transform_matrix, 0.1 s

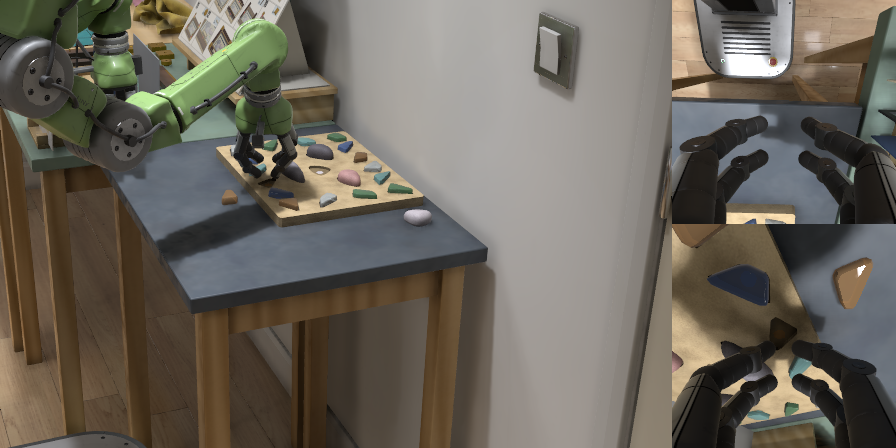R 439 37 45, 17 33 -93, -90 44 -1, 14, tips 18 -15 147, 18 15 147, -18 15 147, -18 -15 146. L 220 187 75, 3 0 -100, 0 100 0, 30, tips 18 23 147, 18 -23 146, -18 -23 147, -18 23 146. Base. Camera -178 -1640 757, 37 83 -42, 92 -40 2
right matrix: -0.403 -0.899 0.168 0.439 -0.835 0.437 0.334 0.037 -0.374 -0.006 -0.927 0.045; gripper: 0.014; thumb: 0.018 -0.015 0.147; index: 0.018 0.015 0.147; middle: -0.018 0.015 0.147; ring: -0.018 -0.015 0.146
left matrix: -1.000 -0.002 0.030 0.220 -0.003 1.000 -0.001 0.187 -0.030 -0.001 -1.000 0.075; gripper: 0.030; thumb: 0.018 0.023 0.147; index: 0.018 -0.023 0.146; middle: -0.018 -0.023 0.147; ring: -0.018 0.023 0.146
base: 0.000 0.000 0.000

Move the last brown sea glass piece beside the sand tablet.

right matrix: -0.366 -0.910 0.193 0.437 -0.815 0.414 0.405 0.036 -0.448 -0.009 -0.894 0.046
left matrix: -1.000 -0.002 0.031 0.220 -0.002 1.000 0.000 0.186 -0.031 0.000 -1.000 0.075; thumb: 0.018 0.023 0.146; middle: -0.018 -0.022 0.147
